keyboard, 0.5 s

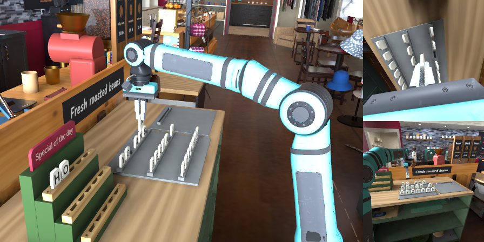R -124 434 1147, 1 100 3, -98 1 19, 7. Base. Camera 624, 2 36 93, 100 -5 0

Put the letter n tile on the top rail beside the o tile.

> a48 r16 s108 i1 x7
